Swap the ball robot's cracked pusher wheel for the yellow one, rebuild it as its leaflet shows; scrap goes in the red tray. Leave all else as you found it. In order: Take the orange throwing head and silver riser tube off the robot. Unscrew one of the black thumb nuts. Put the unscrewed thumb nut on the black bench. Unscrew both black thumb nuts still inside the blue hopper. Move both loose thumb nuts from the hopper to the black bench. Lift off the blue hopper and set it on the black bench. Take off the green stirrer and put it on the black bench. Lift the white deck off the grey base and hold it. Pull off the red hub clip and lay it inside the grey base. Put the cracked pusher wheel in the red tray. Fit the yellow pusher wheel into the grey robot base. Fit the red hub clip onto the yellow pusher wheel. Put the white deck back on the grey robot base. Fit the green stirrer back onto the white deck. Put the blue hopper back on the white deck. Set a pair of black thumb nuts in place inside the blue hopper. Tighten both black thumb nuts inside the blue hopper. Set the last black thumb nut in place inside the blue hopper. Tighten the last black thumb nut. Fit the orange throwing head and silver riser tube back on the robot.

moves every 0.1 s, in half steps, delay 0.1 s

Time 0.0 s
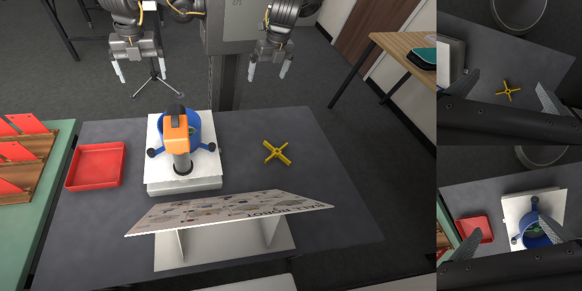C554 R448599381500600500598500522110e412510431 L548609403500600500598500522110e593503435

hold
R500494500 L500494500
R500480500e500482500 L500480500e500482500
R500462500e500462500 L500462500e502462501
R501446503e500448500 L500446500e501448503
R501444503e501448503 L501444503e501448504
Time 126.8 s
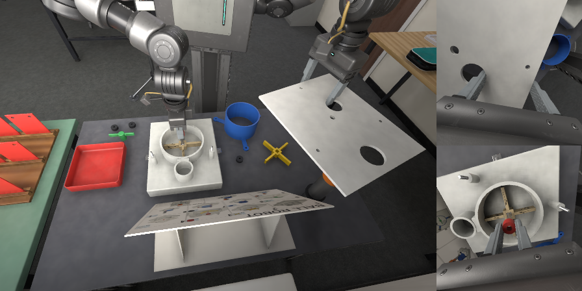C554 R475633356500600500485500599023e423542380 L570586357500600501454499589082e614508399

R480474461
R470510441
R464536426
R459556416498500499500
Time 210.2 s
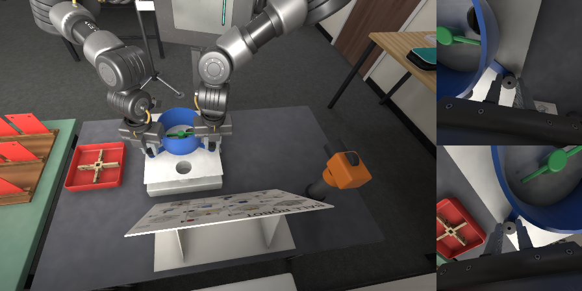C554 R453638339500600500599500486025e412551380 L502638346500600500599500512026e549530363

hold
R500502500500494500515 L500500500500494500514
R500502500500482500500 L500500500499482502500
R500502500500446500500 L500500500499444502500
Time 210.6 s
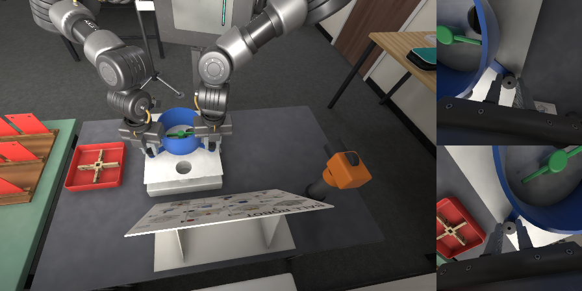C554 R453638339500600500599500489029e412551380 L502638346500600500599500515026e549531363

R500500500500408500500 L500500500500406500500
R500500500500382500500e512472502 L499500502500382500500
R500500500500376500500 L499500502500374500500
R500498500500376500500 L500500500500374500500
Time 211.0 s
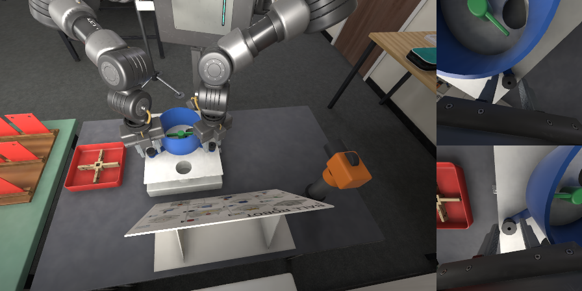C554 R453639339500600500589500546040e413548380 L502638346500600500573500568040e551534362

R502498501500374500500 L500500500500372500500
R500500500500376500500e515468505 L500500500500374500500e511520493
R500500500500376500500 L500500500500374500500
R500500500500376500500 L500498500500372500500
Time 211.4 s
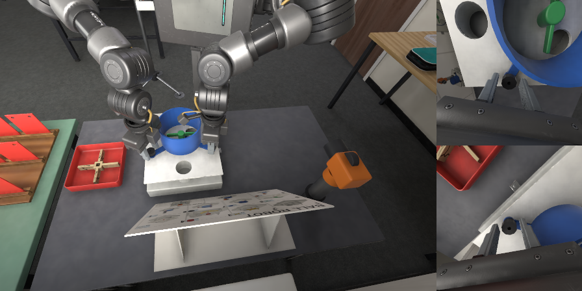C554 R453639339500600500537500593040e415543381 L502638346500600500510500600040e554539360

R500498500500376500500e506490502 L499500502500374500500
R500500500500376500500e499496502 L500500500500372500500
R498500499501378498500e496502501 L500502500500374500500
R500500500501376498500e497498501 L498500499500374500500
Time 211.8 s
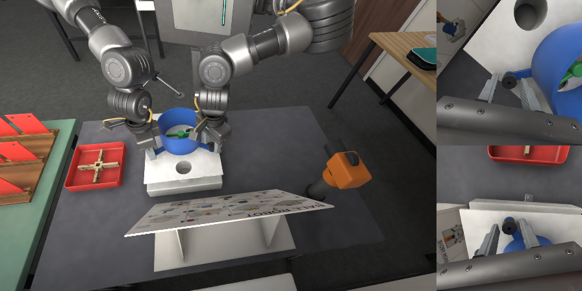C554 R453639339500600500449500586040e417539381 L502638346500600500426500567040e556543359

R500498500500374500500e498500499 L499500502500372500500e503508499
R500498500498376499500e500500500 L500498500500374500500e500498500
R500500500500376500500e500500500 L500500500500374500500
R499500502500376500500e500500500 L500500500500374500500e500498500
